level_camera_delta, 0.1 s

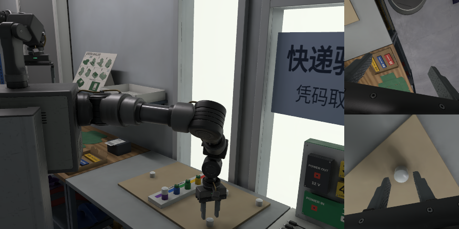R 153 678 1040, 0 100 0, -96 0 -28, 45. L -598 196 1339, 0 100 0, -98 0 -19, 110. Base. Camera 737, 0 25 97, 100 0 0

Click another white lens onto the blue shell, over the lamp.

R500517501 L500500500 B500500500
